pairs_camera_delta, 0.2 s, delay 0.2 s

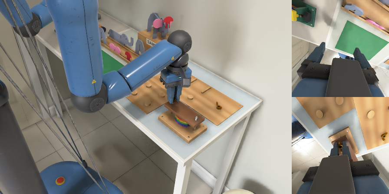R 99 3 953, -2 76 64, 91 -25 32, 16. L -318 -345 1279, -1 76 65, 81 39 -44, 94. Base. Camera 709, 1 -76 -65

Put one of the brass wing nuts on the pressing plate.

R: position x=+0 y=+4 z=+3 grip=+30 | base forward=+0 left=+0 turn_left=+0.0
